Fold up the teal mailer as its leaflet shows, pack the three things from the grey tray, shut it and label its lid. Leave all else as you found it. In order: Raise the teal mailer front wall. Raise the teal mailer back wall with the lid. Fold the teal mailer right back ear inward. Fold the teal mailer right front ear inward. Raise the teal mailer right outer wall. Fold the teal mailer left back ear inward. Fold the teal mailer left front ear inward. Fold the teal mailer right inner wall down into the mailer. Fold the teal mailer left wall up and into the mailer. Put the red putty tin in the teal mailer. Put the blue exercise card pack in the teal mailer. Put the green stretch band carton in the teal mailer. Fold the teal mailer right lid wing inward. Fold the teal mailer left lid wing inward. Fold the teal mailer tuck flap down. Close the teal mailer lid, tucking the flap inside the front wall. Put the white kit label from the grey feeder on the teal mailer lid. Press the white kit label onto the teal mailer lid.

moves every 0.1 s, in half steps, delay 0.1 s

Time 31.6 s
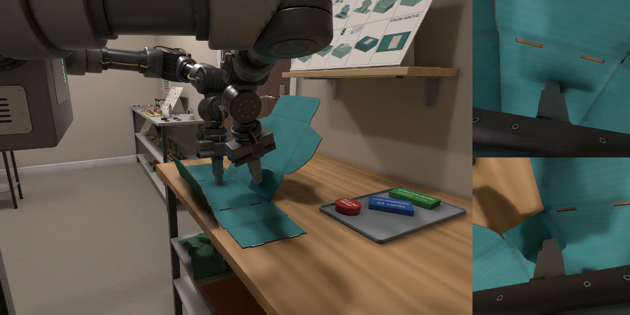C515 R515562424523593529413533463000e518478350 L488573447506599488592499540000e449486502

R521524527
R513518510
R482488468503500508500
R449462425506498519500
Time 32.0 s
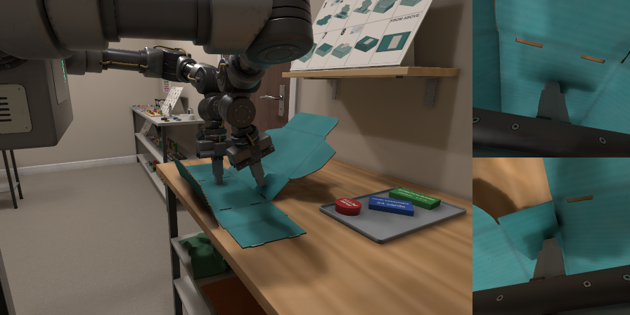C515 R518566430531592524415538463000e515479360 L488573447506599487592499540000e449486502

R436446397509496523500
R440448396509496521500e509464378
R462466433506498515500e502472420
R485488476501498508500e500492464
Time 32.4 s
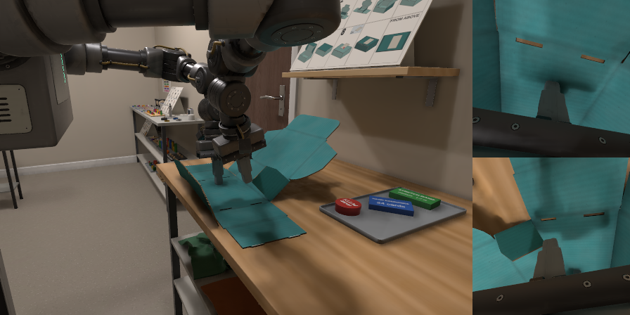C515 R506557412518594529411529464000e518473339 L488573447506599488592499540000e449486502

Re501500494
hold
hold
R499500492500500502500
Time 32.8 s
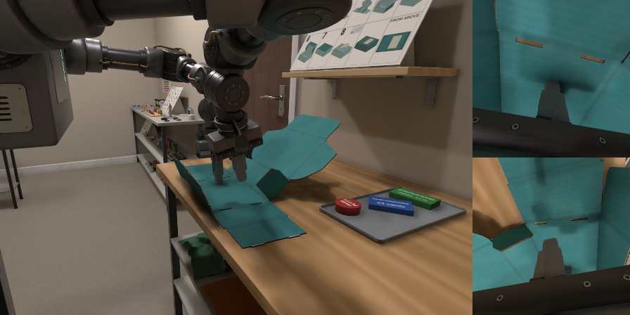C515 R504555409515594530411526463000e518472335 L488573447506599487592499540000e449486502

R480482453503498510500
R457466410508498519500
R442466382513496526500
R438482381514494532500
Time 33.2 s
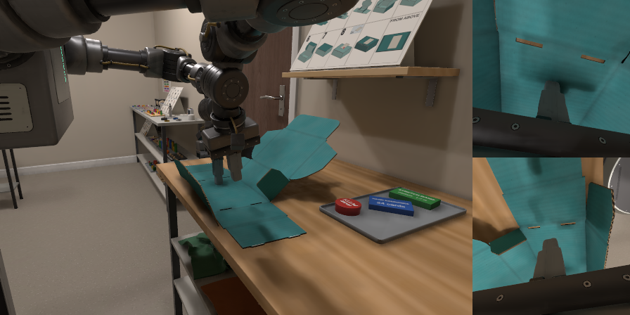C515 R499552400509594532409521463000e517471323 L488573447506599487592500540000e449486502

R436522401514494536500
R436562432514494536500
R446598479509496525500e477578457
R471606525e509570527
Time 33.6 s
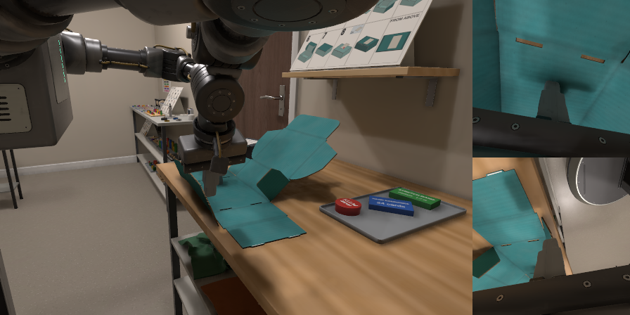C515 R486555379486590542408504461000e508480292 L488573447506599488592499540000e449486502

R522566551496500501500
R568512555492500497500
R580482550487500494500
R567480547479500491500
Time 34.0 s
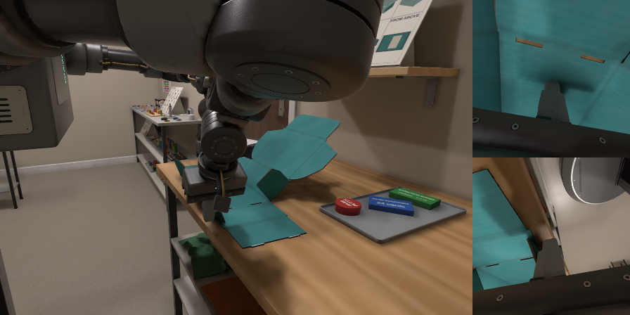C515 R490567387483590540408500460000e513486303 L488573447506599488592499540000e449486502

R548482554477500489500
R532484564477500489500
R513488570475500489500
R499492572475502489500e508462646
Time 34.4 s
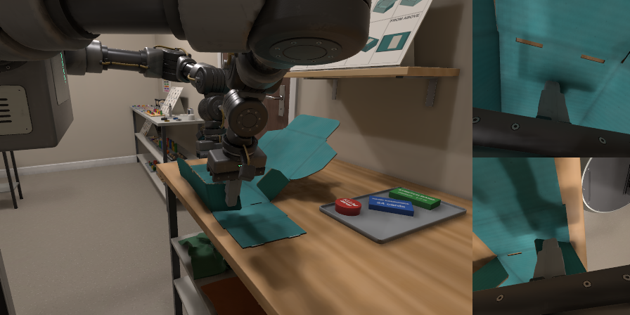C515 R498564397488595527408500460000e517481320 L488573447506599488592499540000e449486502

R481500568477502489500
R469504559479500491500
R458510545481500492500e481486617
R453512534485500494500e475474606
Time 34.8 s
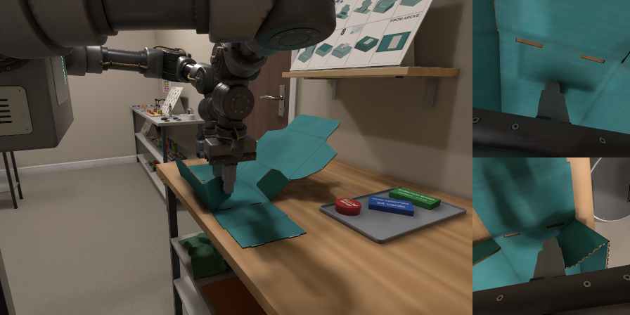C515 R494564411496599509408500460000e517474354 L488573447506599488592499540000e449486502

R453514520490500497500e479480574
R458514511
R468512502
R482504496
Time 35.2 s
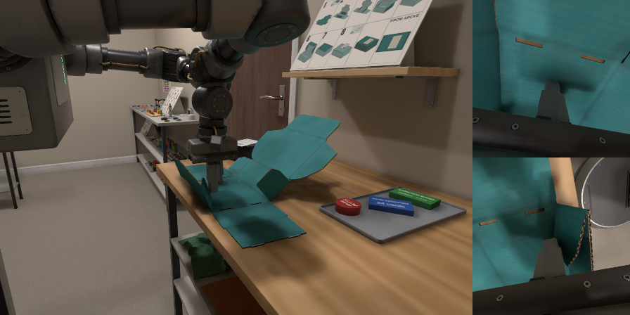C515 R485566415499600503408500461000e514472364 L488573447506599487592499540000e449487502

R532478486500500500500
R580450474500496500500
R590446459500474500500
R575458449500450498527
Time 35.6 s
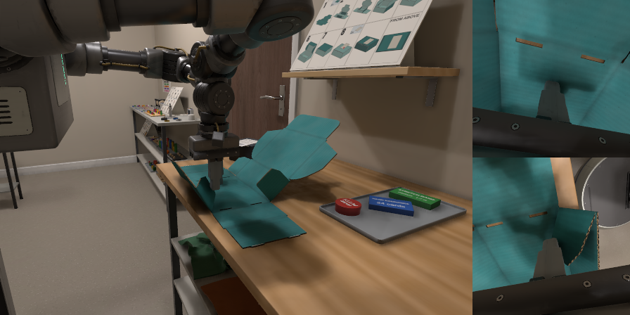C515 R490561412499600503408501460000e515469359 L488573447506599487592499540000e449487502

R559472445502434498500
R552482442502428498540e503474428
R546494437502424496540
R542502435502426496540
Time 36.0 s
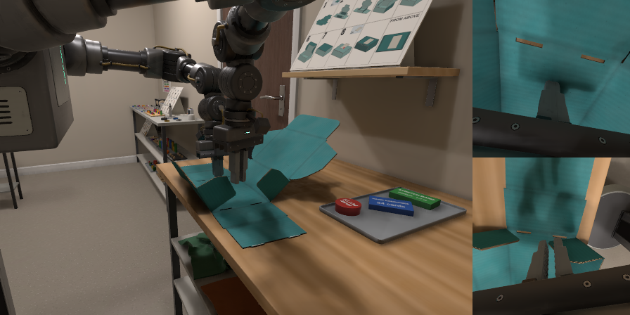C515 R503554401498600504433502426017e517462343 L488573447506599487592499540000e449487502

R538514434500426496540
R536524438500424496539
R529536445500424496500e498512447
R524544453502426498500
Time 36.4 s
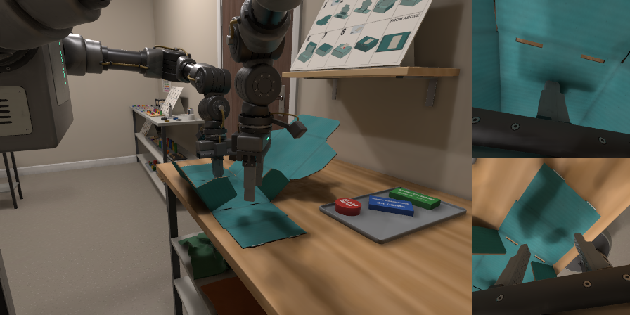C515 R510556387499600505481505402075e517462328 L488573447506599488592499540000e449487502

R519554464502426498500
R515558476502430496500
R507540489500456498500
R504516499500482498500
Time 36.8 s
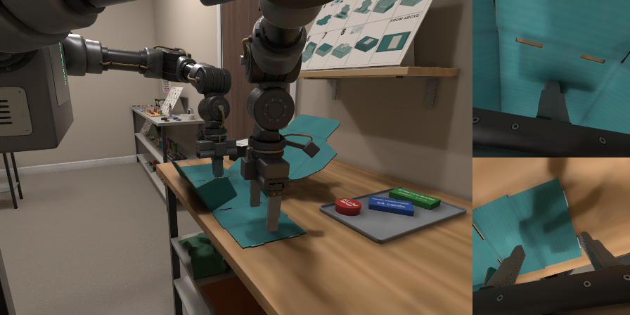C515 R514568378498600506537506407085e517469321 L488573447506599488592499540000e449487502

R502504502
hold
hold
hold
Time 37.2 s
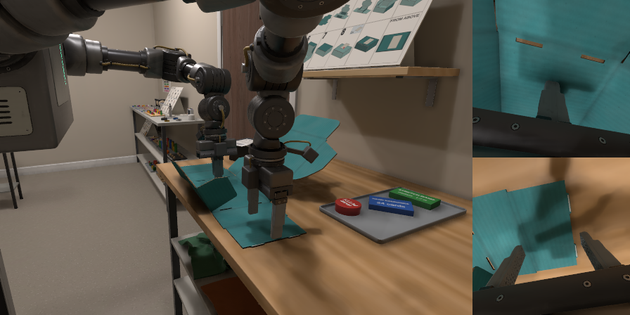C515 R514569378498600506540506409085e517469321 L488573447506599488592499540000e449487502

hold
hold
R504500500
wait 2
R502502502
hold
R500512504
R497528508500502502500
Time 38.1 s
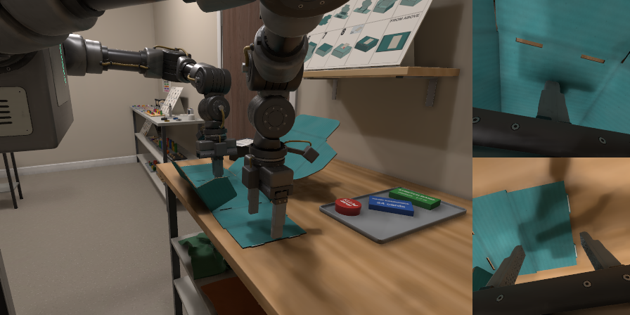C515 R514569378498600506540506409085e517470321 L488573447506599488592499540000e449487502

R497532510
R499518510
R499506510
R497502512
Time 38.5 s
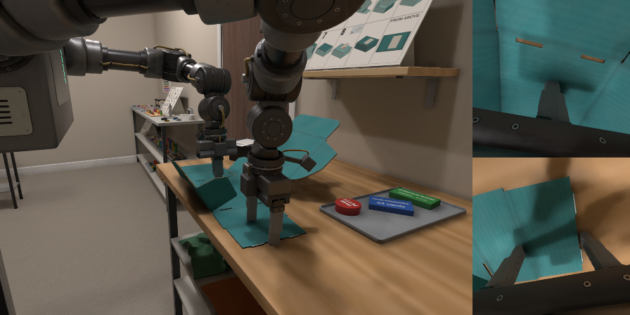C515 R513573380498600506539506408085e517473324 L488573447506599488592499540000e449487502

R499498510
R499492508504500502500
R499482508509500505500
R499472510515500506500e493486457
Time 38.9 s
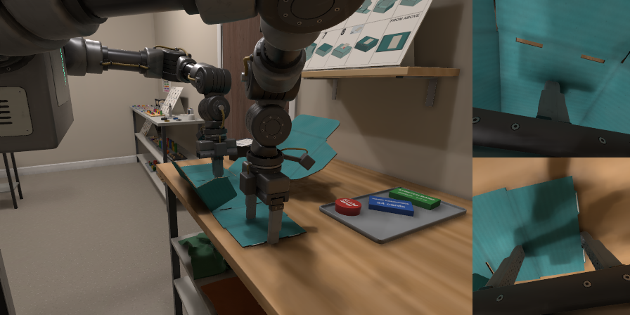C515 R513572380497600507539507408086e517472324 L488573447506599488592500540000e449487502

R497464512521500509500e489486442
R496458514529500512500e484490432
R496456516534500516500e480498421
R496454518536500517500e476508414
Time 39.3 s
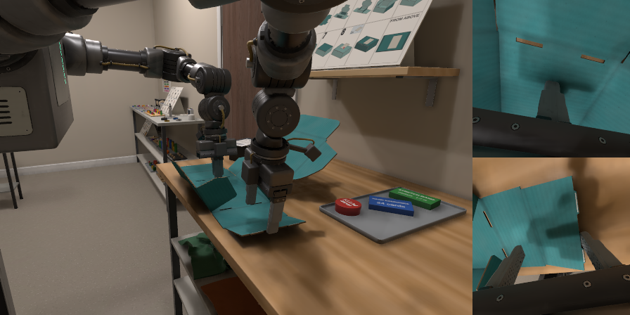C515 R513564381491597521538523410086e515470313 L488573447506599488592500540000e449486502

R494456519538498517500e474518420
R493456523536498517500e476518431
R493460527534500514500e478514447
R490466529529500512500
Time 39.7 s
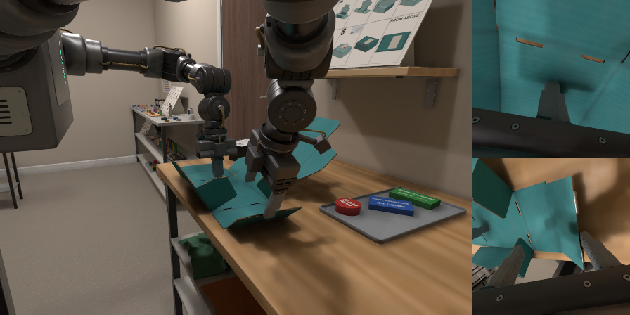C515 R512555384481588544534547419086e510471298 L488573447506599488592499540000e449486502

R493474525521500509500
R496488516511500505500
hold
hold
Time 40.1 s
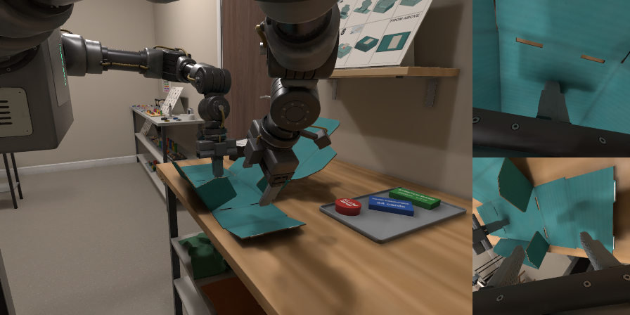C515 R510551387478581553532558425085e508473293 L488573447506599488592499540000e449487502

hold
R515498474
R527500447
R528526441
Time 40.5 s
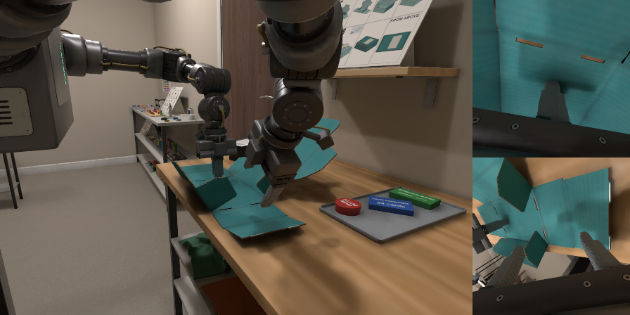C515 R512550384478581554532558425085e507473292 L488573447506599487592500540000e449487502

R522556456
R510572487
R498566518
R482542550
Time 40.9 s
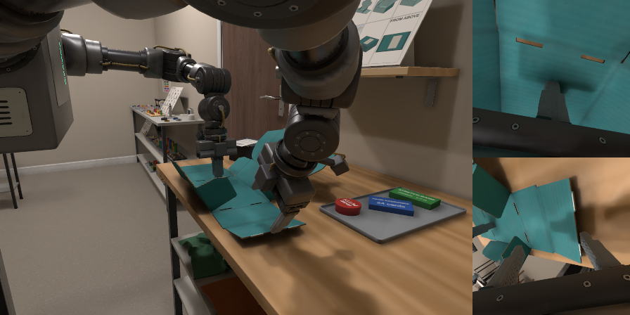C515 R514561377477581554532559425085e505478287 L488573447506599488592499540000e449487502

R471514573500500500500e530508552
R468492577e526494554
R476484565e521494545
R487472539e509488523
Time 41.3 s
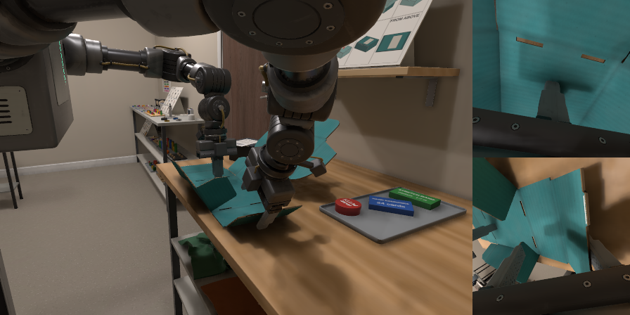C515 R509563390477581554532559425085e510480296 L488573447506599488592499540000e449486502

R493458521502500500493e504480502
R493440521510500499500e496476487
R486432533518500498479
R480436546527498493500
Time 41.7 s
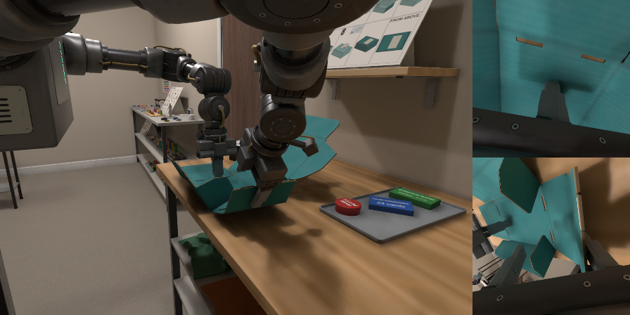C515 R506553396478579557532562428074e511477298 L488573447506599488592500540000e449486502

R475450553530498490493
R472468561522498485500
R475474557514498484500
R499448510
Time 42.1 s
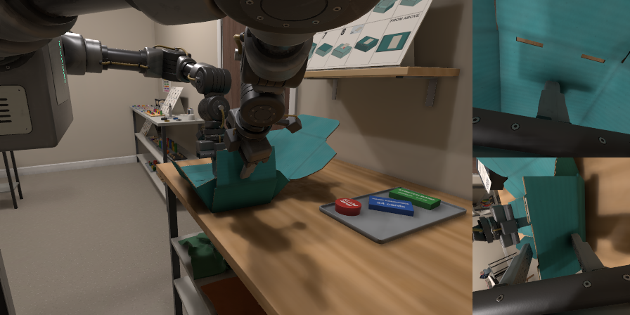C515 R500543408484570570540569440060e511477299 L488573447506599488592499540000e449486502

R526418457500504498500
R535408442493516505500e467440443
R527422463486532514470e479436473
R512456499477552525500
